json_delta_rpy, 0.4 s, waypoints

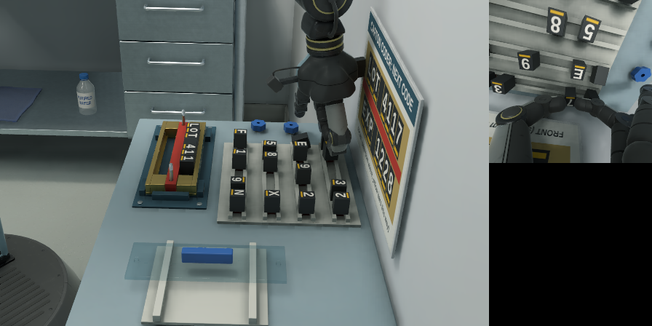R 824 383 46, 11 11 -99, -74 68 0, 13, tips 0 -19 158, 30 122 160, 0 17 160, -30 119 162. Base. Camera 1296 -446 572, -54 66 -52, 77 64 2

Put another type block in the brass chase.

{"arm": {"position": {"x": -25.4, "y": -39.8, "z": 54.7}, "rotation": {"roll": -0.4, "pitch": 0.9, "yaw": -1.7}, "grip": 0.00, "thumb": {"thumb_x": 0.0, "thumb_y": 5.0, "thumb_z": -2.2}, "index": {"index_x": 0.0, "index_y": -12.5, "index_z": 9.5}, "middle": {"middle_x": 0.0, "middle_y": -8.2, "middle_z": -3.8}, "ring": {"ring_x": 0.0, "ring_y": -7.9, "ring_z": 5.6}}, "base": {"forward": 0.2, "left": 0.0, "turn_left": 0.0}}
